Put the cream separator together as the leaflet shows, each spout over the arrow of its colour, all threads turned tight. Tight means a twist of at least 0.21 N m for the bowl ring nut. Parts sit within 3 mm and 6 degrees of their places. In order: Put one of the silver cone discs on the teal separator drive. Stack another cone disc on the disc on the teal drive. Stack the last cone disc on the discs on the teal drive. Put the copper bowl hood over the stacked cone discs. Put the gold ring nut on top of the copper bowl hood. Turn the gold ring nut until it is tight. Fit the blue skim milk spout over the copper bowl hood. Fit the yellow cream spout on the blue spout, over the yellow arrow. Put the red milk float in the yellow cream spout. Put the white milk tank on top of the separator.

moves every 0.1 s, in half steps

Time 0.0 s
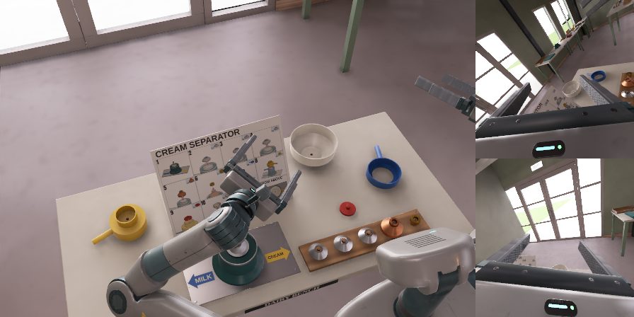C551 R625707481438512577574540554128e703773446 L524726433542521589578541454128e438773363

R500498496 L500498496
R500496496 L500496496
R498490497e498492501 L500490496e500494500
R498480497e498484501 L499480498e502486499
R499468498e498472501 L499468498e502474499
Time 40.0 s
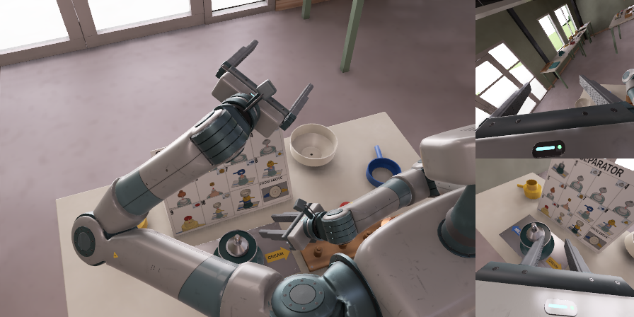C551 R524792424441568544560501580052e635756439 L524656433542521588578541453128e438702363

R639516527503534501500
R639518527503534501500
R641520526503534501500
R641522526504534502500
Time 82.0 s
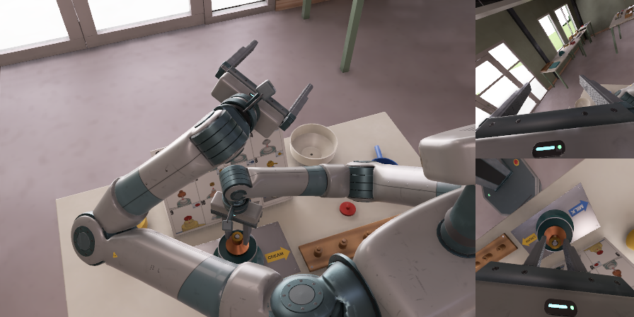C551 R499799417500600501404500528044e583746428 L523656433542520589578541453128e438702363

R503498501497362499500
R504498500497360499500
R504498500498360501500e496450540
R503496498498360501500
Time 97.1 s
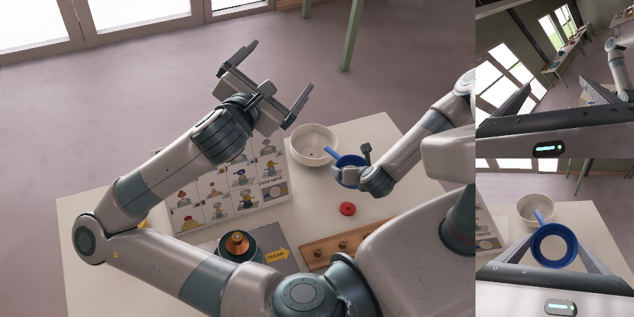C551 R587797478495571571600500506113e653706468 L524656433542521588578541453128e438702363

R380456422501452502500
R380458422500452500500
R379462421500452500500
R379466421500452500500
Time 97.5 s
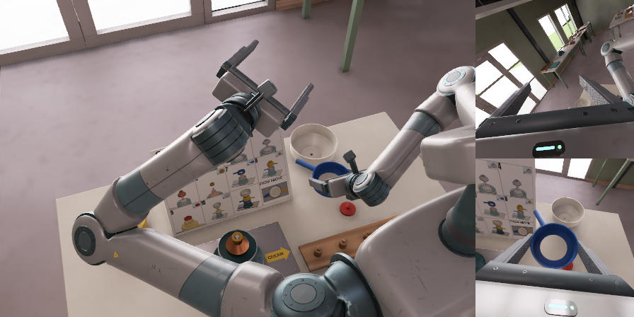C551 R567791465476571567594500534113e643707469 L524656433542521588578541453128e438702363

R378468419501452502500
R378470419501452502500e410482502
R378474416500452500500e408476501
R379476418500452500500e407474497
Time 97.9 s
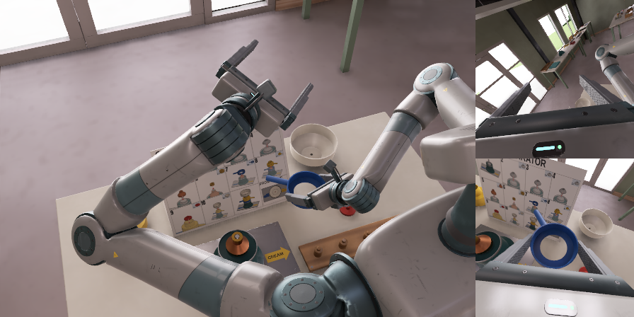C551 R546786451459570558581500558113e628704469 L524656433542521589578541454128e438702363

R378478416500452500500e411476495
R378480416498452501500e412476489
R378482416499452503500e414472488
R378486416499454503500e415472485
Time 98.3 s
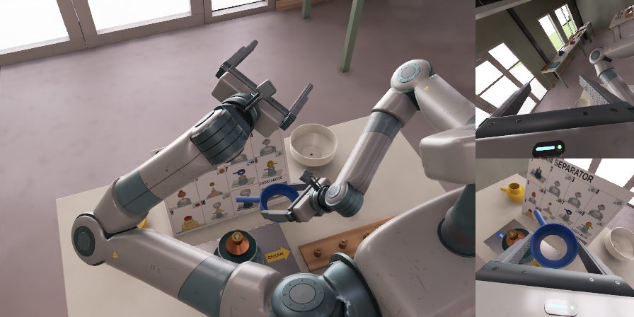C551 R525783438444570544562500578113e612700468 L523656433542521589578541453128e438702363

R378492416499452503500e416478480
R379500418500452500500
R385512419500454500500
R395524425500456500500
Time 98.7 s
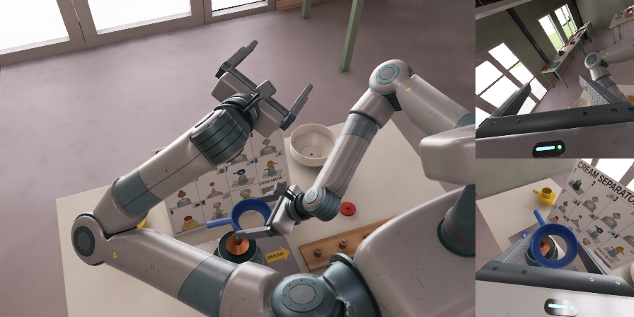C551 R505784424435570528539499592113e597697464 L523656433542521589578541453128e438702363

R424540445498466501500
R455554466498476501500
R483566482499486503500
R498568492
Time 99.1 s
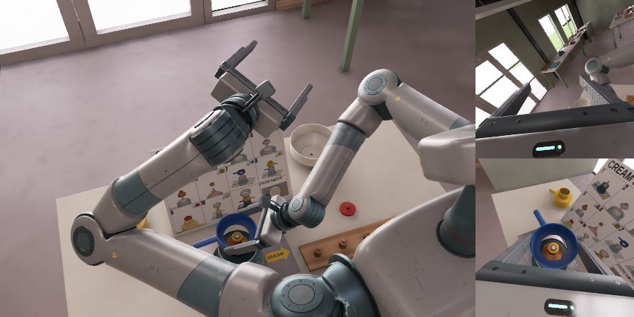C551 R496794418431570518526500597113e591701460 L523656433542521589578541453128e438702363

R503558498
R504544500500500500500
R502526499
hold
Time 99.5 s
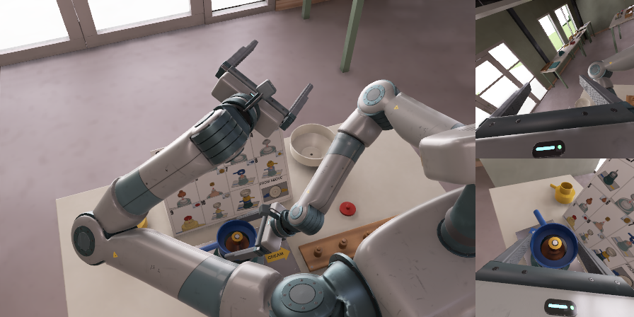C551 R496801418431570518525500597113e592708458 L523656433542521589578541453128e438702363

hold
R504498500
hold
hold
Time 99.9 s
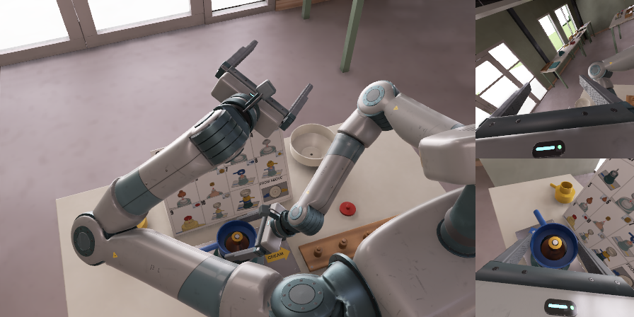C551 R496801418431570518525500597113e592709458 L523656433542521589578541453128e438702363

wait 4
R504498500500500500500
R504502500498500497500
R506506499
R504510500
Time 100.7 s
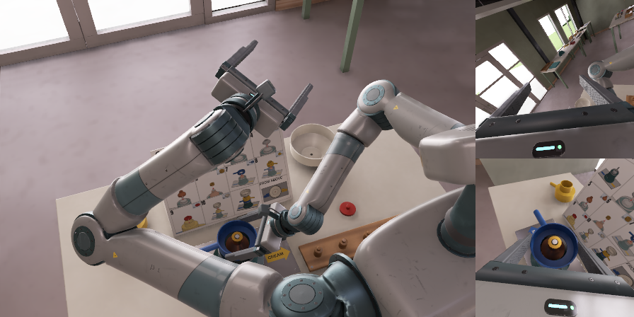C551 R497802418432571518525500597113e591708458 L523656433542521589578541453128e438702363

R503512498
R503512498
R503512498
R503512498
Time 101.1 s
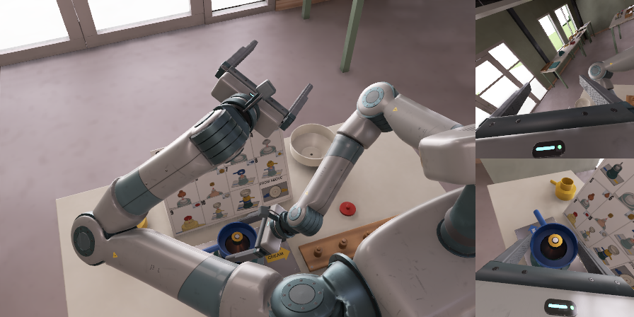C551 R497804418432572517525500597113e591710458 L523656433542521589578541453128e438702363

R502512499
R502512499
R502512499
R503508498
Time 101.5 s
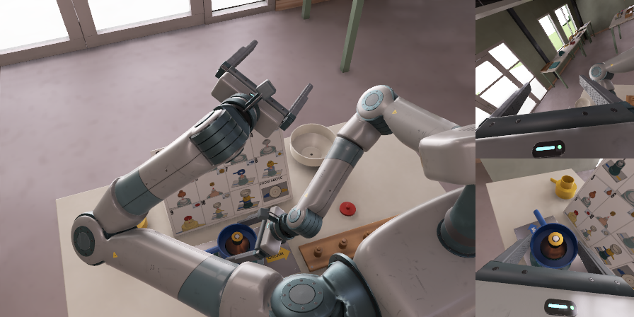C551 R497807418432572517525500597113e592712457 L523656433542521589578541453128e438702363

hold
R504500500
hold
hold
R504500500499500498515
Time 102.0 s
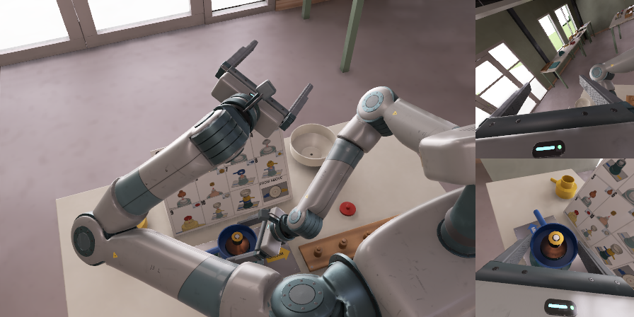C551 R497807418432571518525500597113e592713457 L523656433542521589578541453128e438702363

hold
hold
hold
hold
hold
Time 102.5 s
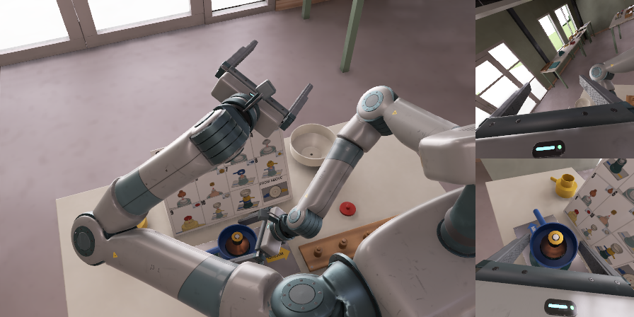C551 R497808418433572517525500597128e592712457 L523656433542521588578541453128e438702363

R502466499
R505434501500502500500
R521404511502510499500
R544396523502520499500
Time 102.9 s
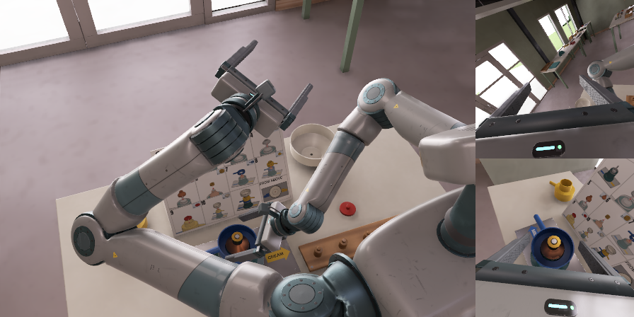C551 R498799419433572518527500596128e592706459 L523656433542520589578541453128e438702363

R576414539499528498500
R606444553499530498500
R625480563499532498500
R632504566499532498460e599506530
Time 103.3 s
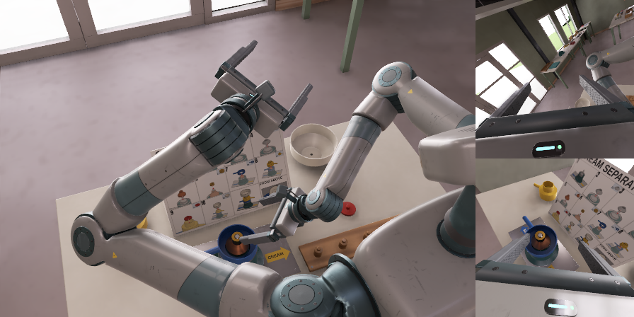C551 R513788427438573529542500591128e602699465 L523656433542520588578541453128e438702363

R634524565499532498460
R631534564499530498460e619538516
R632544562498530497460e636560506
R632548562500532496460e633558501
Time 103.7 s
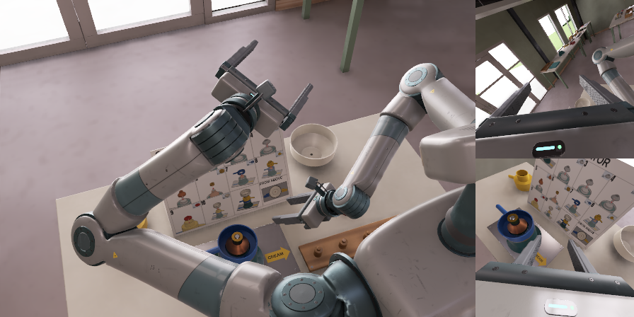C551 R534793438445574539558501582054e622705468 L523656433542521588578541453128e438702363

R629552561499532498482e636560490
R627556562499532498500e635558481
R626560560499532498500
R625562558499530498500
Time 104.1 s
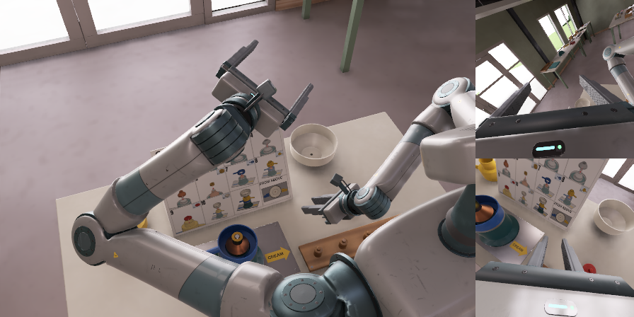C551 R556803449454575547572501570036e644715466 L524656433542521588578541453128e438702363

R625562558499530498500
R624564557499530498500
R620564557499532498500
R614564551499530498500
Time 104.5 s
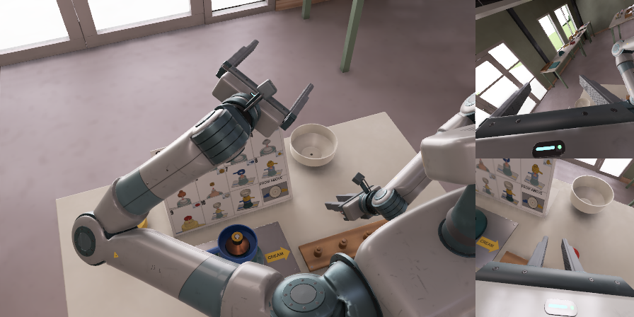C551 R576814459463576554583501556036e662719461 L524656433542521588578541453128e438702363

R595554543499526498500e570524465
R575542532499520498500
R546524519
hold
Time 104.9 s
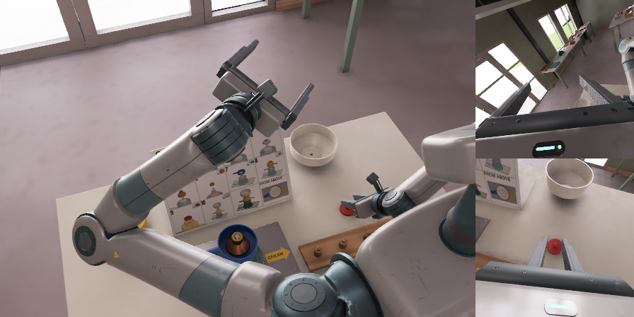C551 R590822465471577557589500545036e672722457 L524656433542521588578541453128e438702363

hold
hold
hold
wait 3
R498500497
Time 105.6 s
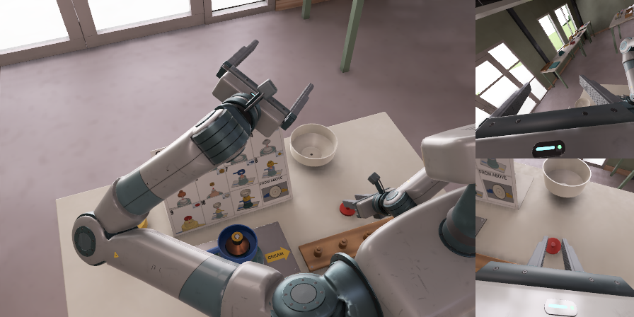C551 R591822466471577558590500544036e673722456 L524656433542521588578541453128e438702363

hold
hold
hold
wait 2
L503498498500502500500
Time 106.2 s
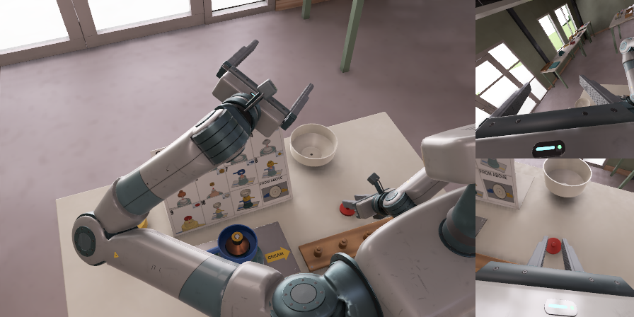C551 R590823465471577558590500544036e672722456 L524656433542521588578541453128e438702363

L508498498500504500500
L513498499502508499500
L521498499501512497500e501516497
L526498501502516496500e501518495
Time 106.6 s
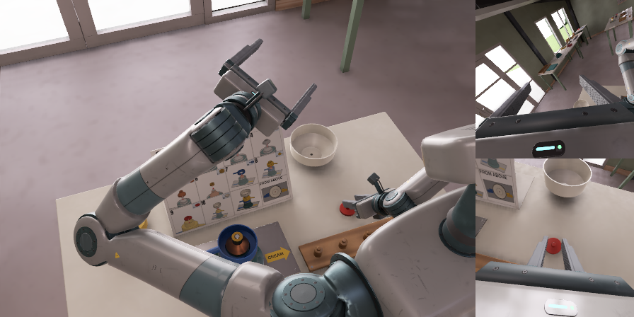C551 R590822465471577558590500544036e672722456 L526656434546520586576541450128e438703363

L532496502504520495500e504520495
L534494503506524494500e502528492
L536490502508528490500e507534491
L536486502509528488500e508536493
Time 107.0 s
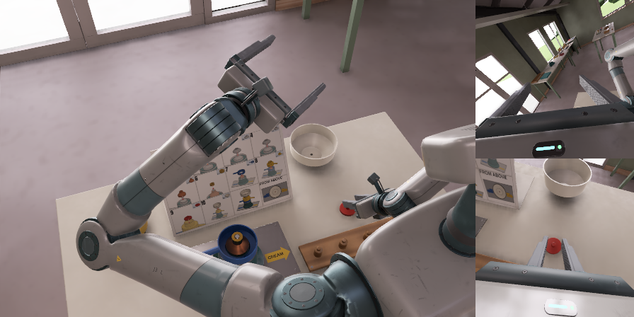C551 R590823465471577558590500544036e672722456 L532655435559515579570540441128e439707362

L534480503511530484500e509538492
L531472505514530480500e509540492
L523466507518528475500e513544490
L513460511519526470500e512546488
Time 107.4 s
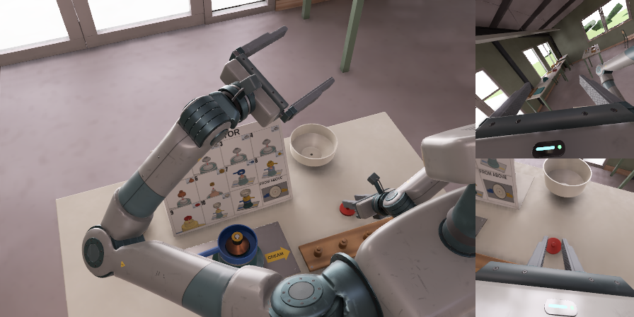C551 R590823465471577558590500544036e672722456 L537651436572502569563537432128e440712361

L500454516522522466500e513548487
L484448524523516461500e515550486
L463446531526508457500e516550484
L441448542527502451500e518554483
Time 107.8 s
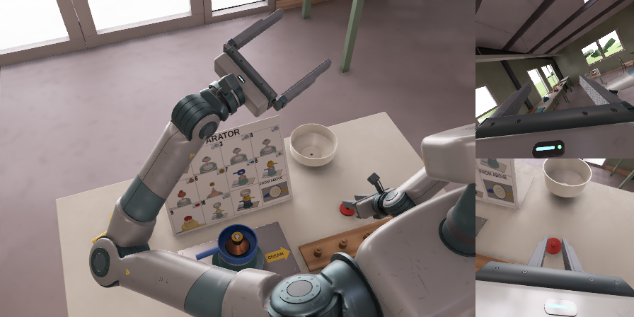C551 R590822465471577558590500544036e672722456 L533643441576476561565532431128e442720359

L418452551525492448500e519554482
L392462561524484446500e521556481
L368476571521474446500e520554479
L343498581518464443500e522556478
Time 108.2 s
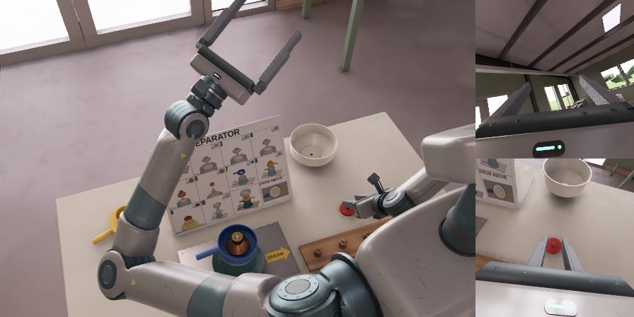C551 R590823465471577558590500544036e672722456 L515637452558447561579519441128e445728355

L321522587512452442500e523556477
L302552589504444444500e525556476
L288586586497436448500e526554473
L279618577489430451500e525550471
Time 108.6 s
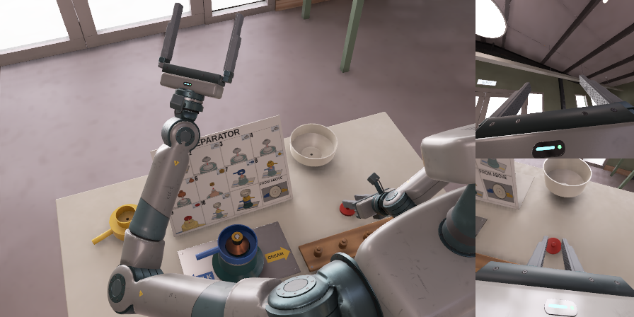C551 R590822465471577558590500544036e672722456 L482646467518433572595493470128e448737351

L276648565480426454500e522544471
L279674551469426456500e519538473
L290696538458428457500
L311708521451434460500
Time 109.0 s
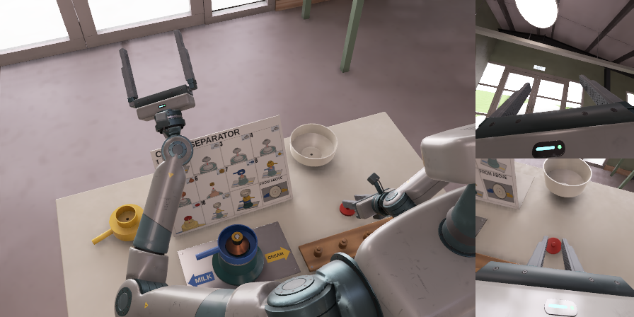C551 R590823465471577558590500544036e672722456 L445676476470448580593467514128e452744346

L337708508445444463500
L364700494443452466500e494502482
L389692485442460469500e495498487
L410688474441466470500e493496488
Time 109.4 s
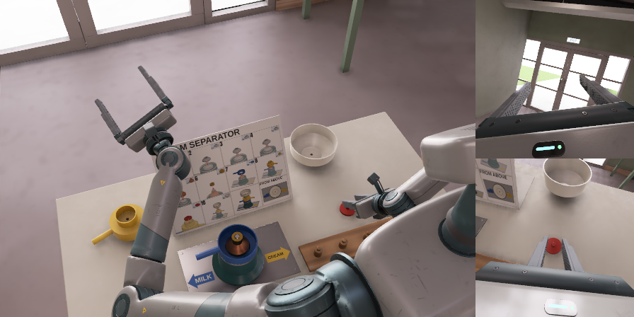C551 R590822465471577558590500544036e672722456 L422710476441483579578461550128e451745342

L428684464440472473500e491494489
L440676454439476476500e489494490
L455668448440480477500e490494492
L466656443443482478500e491492493
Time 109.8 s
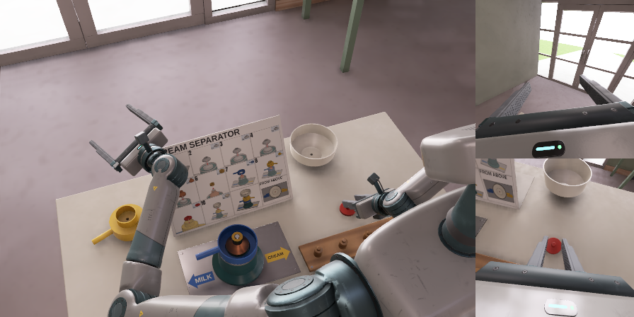C551 R590823465471577558590500544036e672722456 L412740468430518570564473571128e449744339

L476642440446486479500e492492495
L485626439449490481500e494494494
L492610440453492484500
L497596444459494485500
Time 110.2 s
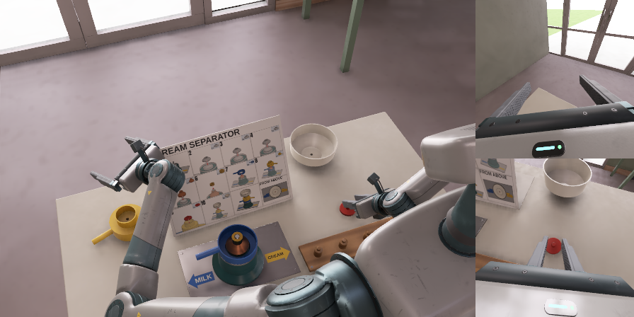C551 R590822465471577558590500544036e672722456 L410761459430543556558488581128e448744337

L500580449464496486500
L501564455471496487500
L502548464478498490500
L503532473484498493500
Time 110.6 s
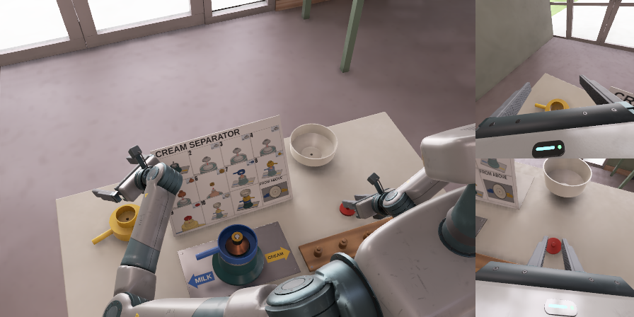C551 R590822465471577558590500544036e672722456 L410772452432556547556498583128e447743336

L503518482
L503508489495500499500
L502502496497500499500
L502498499
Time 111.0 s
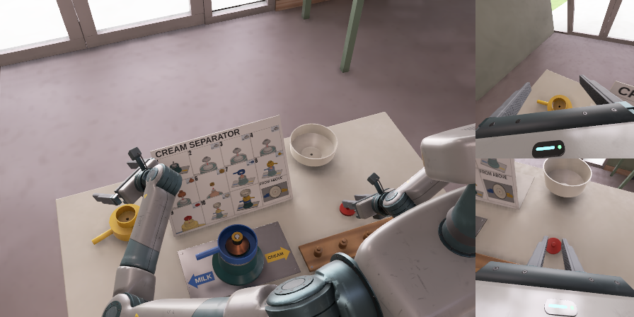C551 R590822465471577558590500544036e672722456 L410774450433559545555500583128e447743335

hold
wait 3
L502496496
L502494496
hold
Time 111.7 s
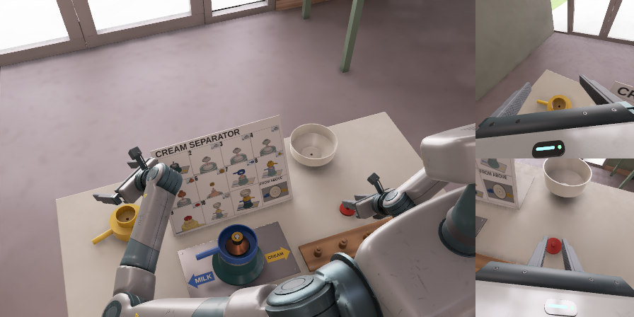C551 R590822465471577558590500544036e672722456 L410774450433559545555500583128e447743335

hold
hold
L499528498500500500464
L497560499
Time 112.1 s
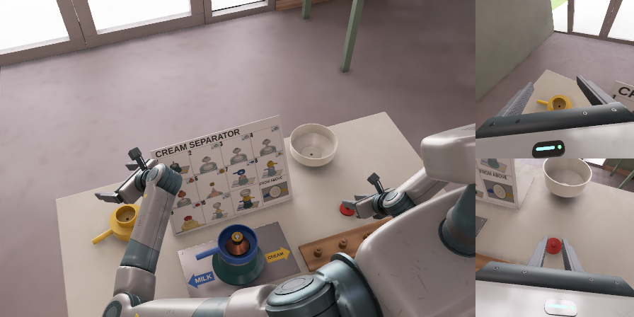C551 R590822465471577558590500544036e672722456 L410776450433559545555500583098e447743335

L497590499
L495600499
L495604499
L496604500
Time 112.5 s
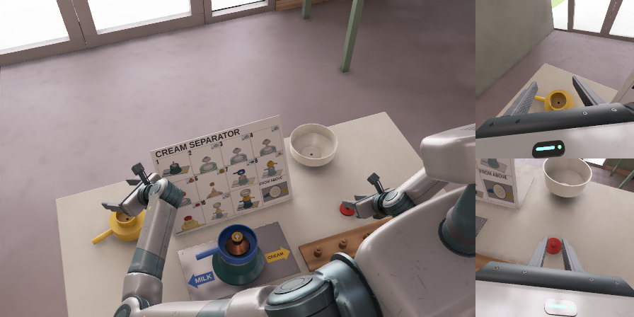C551 R590822465471577558590500544036e672722456 L409793451433559545555500583092e451748335

L497604499
L497600499
L497592499
L497582499
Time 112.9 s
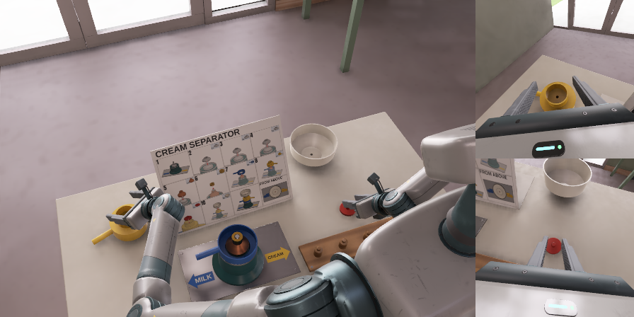C551 R590822465471577558590500544036e672722456 L408810451433559545555500583092e456752337

L499568498
L501554497
L503536498
L501522497
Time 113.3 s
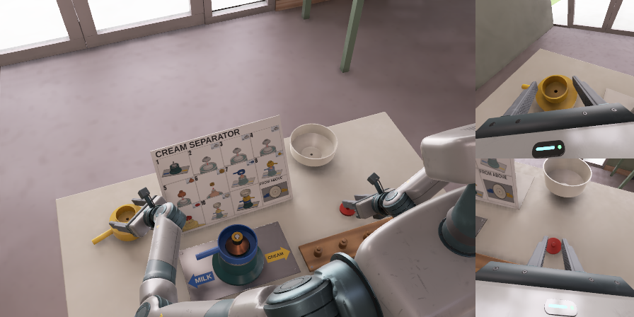C551 R590822465471577558590500544036e672722456 L408819451433559545555500583092e460755339

L501512497
L501508497
hold
hold
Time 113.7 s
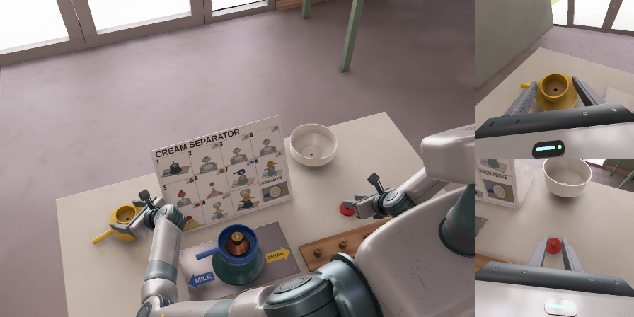C551 R590822465471577558590500544036e672722456 L408820451433559545555500583092e460756339

hold
L502498499500500500460
L502498499500500500460
L500496500500500500460
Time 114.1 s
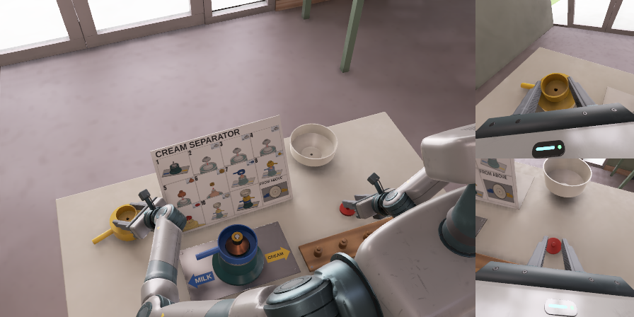C551 R590822465471577558590500544036e672722456 L408820451433559545555500583067e460756339

L499496498500500500490
L499496498500500500490
L501496497500500500490
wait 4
L508468490500508500500
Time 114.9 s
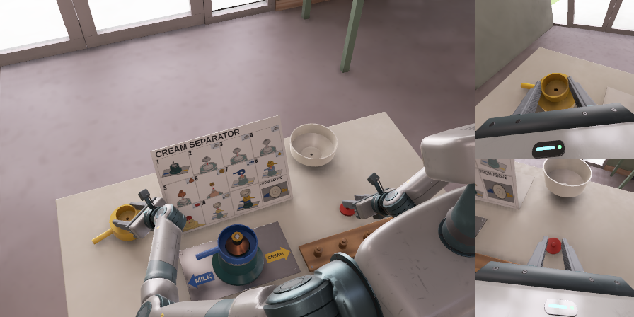C551 R590822465471577558590500544036e672722456 L408820451433559545556500583067e460756339

L519438482500518500500
L538414459502532499500e441470405
L559410439502542499500e432458377
L578412424501548502500
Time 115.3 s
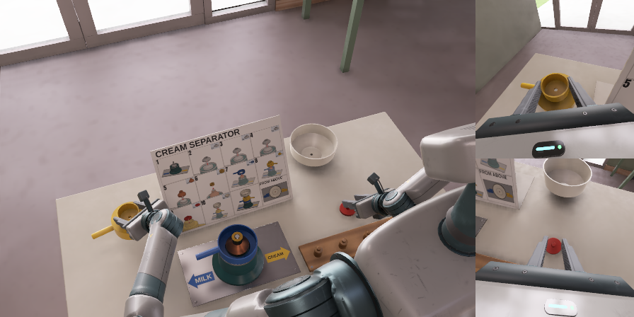C551 R590823465471577558590500544036e672722456 L414807444442559556569500572067e452751326

L589416419501550502500
L599424420500550500500
L606428423499552498500
L613432428499552498500
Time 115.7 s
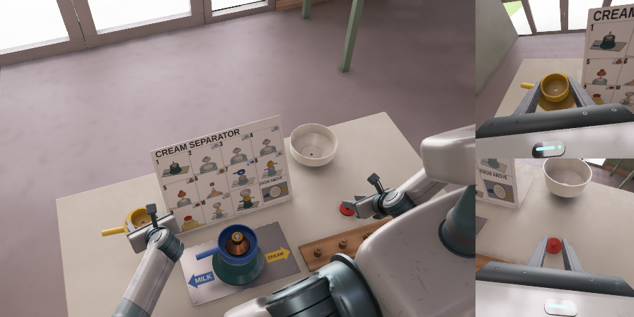C551 R590822465471577558590500544036e672722456 L430795431460559570587500549067e441739304

L618434432500552500500
L624438438500552500500
L629442447500552500500
L633444458500552500500
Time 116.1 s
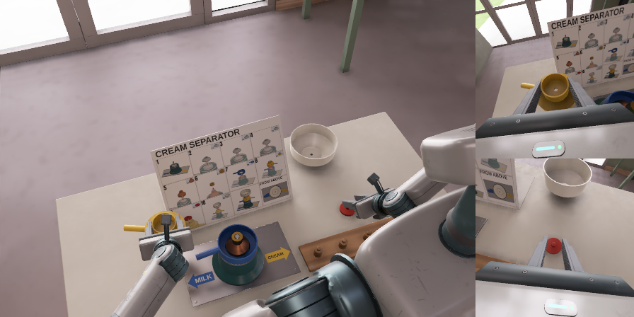C551 R590822465471577558590500544036e672722456 L451785422482559579598501522067e435726292

L638448467499550498500
L642450477502550499500
L644456484502552499500
L648464494502552499500
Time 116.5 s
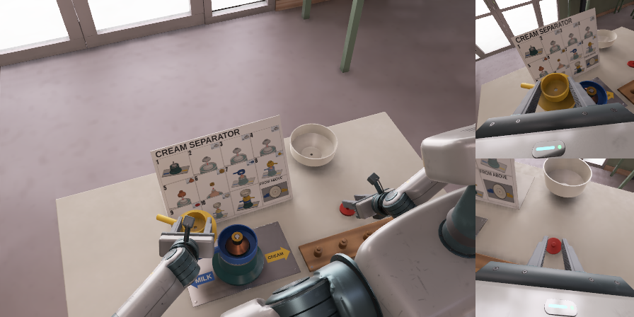C551 R590822465471577558590500544036e672722456 L474777418505559581600501493067e432719290

L649474500499552498500
L641490507500548500500
L626510509500544500500
L590536507500534500500
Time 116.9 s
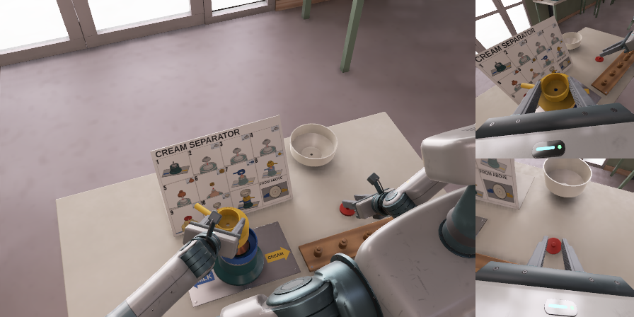C551 R590823465471577558590500544036e672722456 L496777420526559576594500467067e431720298

L550554503500524500500
L521554499e512526512
L508546498
L502528496
